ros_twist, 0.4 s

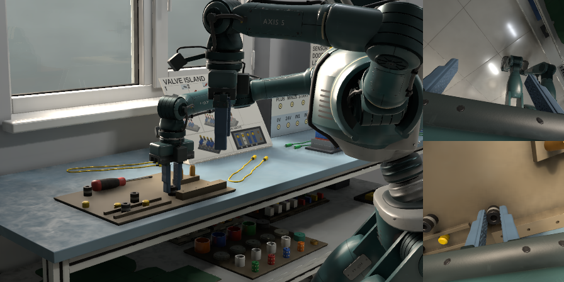R 503 -74 30, 0 0 -100, -71 -70 0, 22. L 348 370 259, 0 0 -100, 0 -100 0, 110. Base. Camera 287 1441 475, 7 -98 -21, -100 -8 1

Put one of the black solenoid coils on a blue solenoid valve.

right_twist: {linear: {x: 0.000, y: 0.002, z: 0.037}, angular: {x: 0.00, y: 0.00, z: 0.00}}
right_gripper: {position: 0.000}
left_twist: {linear: {x: 0.000, y: 0.000, z: 0.000}, angular: {x: 0.00, y: 0.00, z: 0.00}}
left_gripper: {position: 0.110}
cmd_vel: {linear: {x: 0.000, y: 0.000}, angular: {z: 0.000}}
